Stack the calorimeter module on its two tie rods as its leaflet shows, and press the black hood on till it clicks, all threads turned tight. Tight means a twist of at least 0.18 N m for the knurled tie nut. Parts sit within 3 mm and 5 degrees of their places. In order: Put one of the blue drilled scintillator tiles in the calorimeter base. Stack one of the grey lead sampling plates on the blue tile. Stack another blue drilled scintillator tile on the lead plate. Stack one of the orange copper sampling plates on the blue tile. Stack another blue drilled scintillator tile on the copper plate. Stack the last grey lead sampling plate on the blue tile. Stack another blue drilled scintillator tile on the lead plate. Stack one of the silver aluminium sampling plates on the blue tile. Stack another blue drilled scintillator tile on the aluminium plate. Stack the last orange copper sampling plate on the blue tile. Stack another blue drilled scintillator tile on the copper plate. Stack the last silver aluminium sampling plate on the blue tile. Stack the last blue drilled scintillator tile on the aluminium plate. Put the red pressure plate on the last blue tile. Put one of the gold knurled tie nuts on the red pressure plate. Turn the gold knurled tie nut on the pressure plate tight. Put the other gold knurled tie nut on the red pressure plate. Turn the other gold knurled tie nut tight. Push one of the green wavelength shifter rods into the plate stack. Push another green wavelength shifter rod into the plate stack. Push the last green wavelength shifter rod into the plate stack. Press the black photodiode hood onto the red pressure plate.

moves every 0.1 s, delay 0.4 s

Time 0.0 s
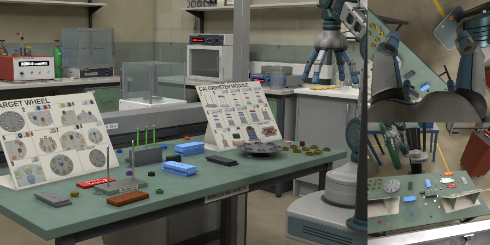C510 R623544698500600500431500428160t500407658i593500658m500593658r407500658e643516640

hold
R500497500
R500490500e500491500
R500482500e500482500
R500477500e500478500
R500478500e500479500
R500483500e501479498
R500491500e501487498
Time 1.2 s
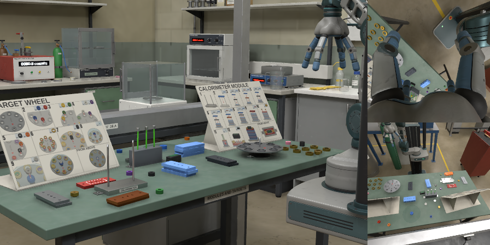C510 R623532698500600500431500428160t500407658i593500658m500593658r407500658e643506640

R494500506500505500500t500509500i491500500m500491500r509500500
R487503514500509500500t500512500i488500500m500488500r512500500
R476513526500512500500t500511500i489500500m500489500r511500500
R468524535500513500500t500511499i490500499m500490499r510500499
R465533540500513500500t500511500i489500500m500489500r510500500
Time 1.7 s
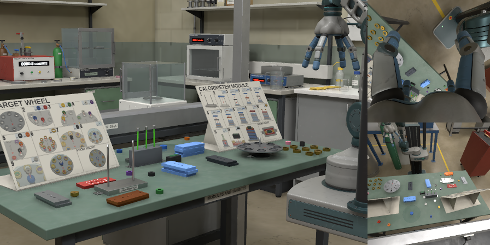C510 R623532698500600500431500428160t500407658i593500658m500593658r407500658e643505640

R465539540501513500500t500511500i489500500m500489500r511500500
R467543538501513500500t500512500i489500500m500489500r511500500
R469546536501514500500t500511500i489500500m500489500r511500500
R471550534501516501500t500504500i490500500m500490500r511500500
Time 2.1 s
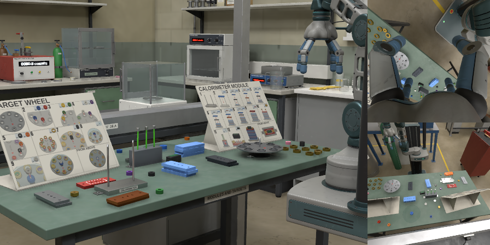C510 R614537708500600500420500440140t500421658i580500658m500580658r420500658e638504648

R473553531501518501500t500504500i496500500m500496500r504500500
R474554528501521501500i496500500m500496500r504500500
R475554527501525500500t500508499i490500499m500490499r509500499e482511527
R476548526501528500500t500501500i498500500m500498500r502500500e481513527
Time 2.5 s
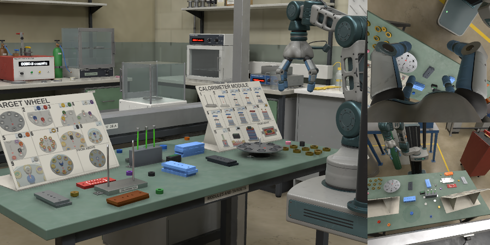C510 R600555724501600499410500457111t500436658i567500658m500567658r433500658e629506661

R477540523502529500500e481513524
R484525515502524501500i503500500m500503500e487508515
R492512507501516501500
R499503502501508501500
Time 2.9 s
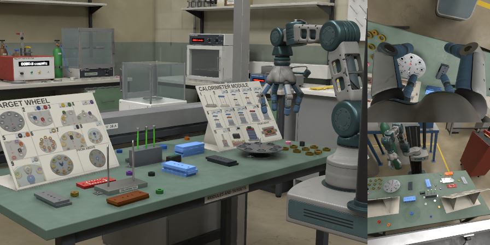C510 R590575735500600499402500482102t500440658i561500658m500561658r439500658e621509673

hold
hold
hold
B503500502
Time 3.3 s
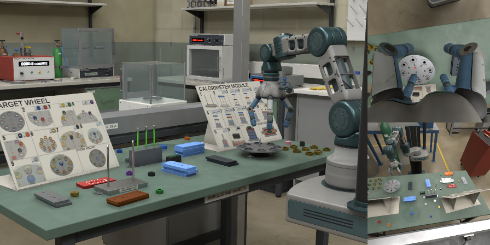C510 R582590744500600500402500521099t500441658i559500658m500559658r441500658e614513680

B513500506
B526500512
B539501518
B549501524
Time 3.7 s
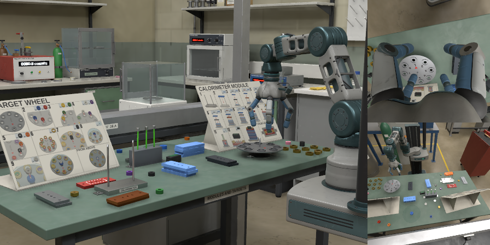C510 R582590744500600500403500523100t500441658i559500657m500559657r441500658e615513680

R498500500 B555501526
B558501527
B559502528
B556501526
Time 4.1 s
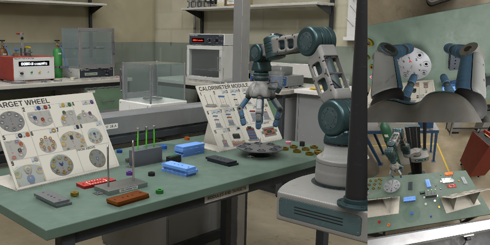C510 R570590750499600501402499520100t500441658i559500657m500559657r441500658e604513687

B548501521
B538501517
R502499499500500500500 B527500512
B513500504
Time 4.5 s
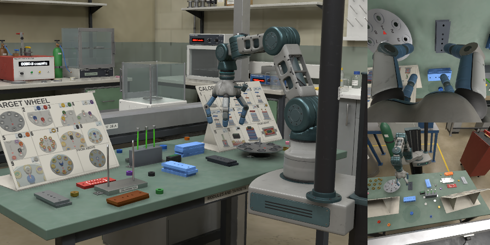C510 R538590761500600500401500512100t500441658i559500657m500559657r441500658e578513702

hold
hold
hold
hold
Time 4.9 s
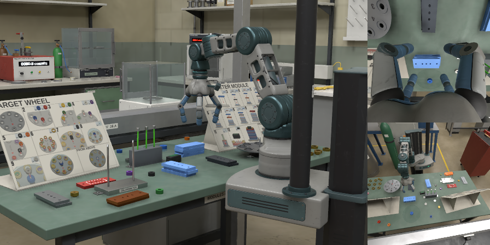C510 R516590768500600500400500506100t500441658i559500657m500559657r441500658e559513711

hold
R496504508
R490510518
R485519527
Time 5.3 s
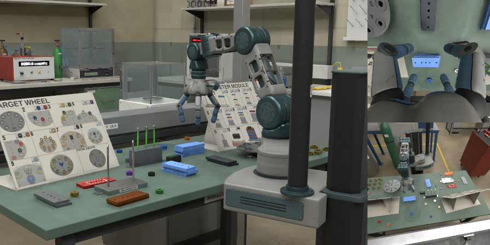C510 R515590768500600500400500506100t500441658i559500657m500559657r441500658e558513711

R484524530
R487525524
R492521514
R497511505
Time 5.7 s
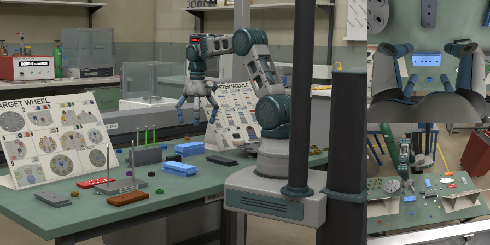C510 R514592772500600500400500506100t500441658i559500657m500559657r441500658e556515714

hold
R500500500
hold
hold
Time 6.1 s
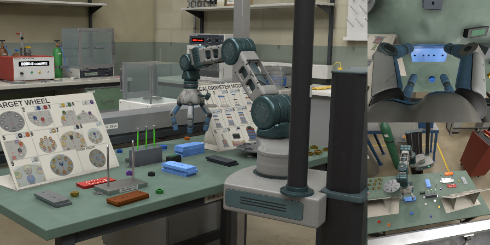C510 R509601781500600499400500506100t500441658i559500657m500559657r441500658e548523723

R500508500t500503500i495500500m500495500r504500500
R500518500t500513499i481500498m500481498r519500498
R500525500t500505499i493500499m500493499r507500499
R500527500t500515498i478500496m500478496r522500496
R500522499t500496501i507500501m500507501r493500501
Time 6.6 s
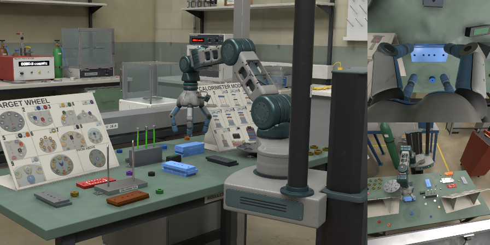C510 R508603782500600500400500506100t500441658i559500657m500559657r441500658e548523723

R499515499500499500500t500494501r491500501
R500507499
hold
hold
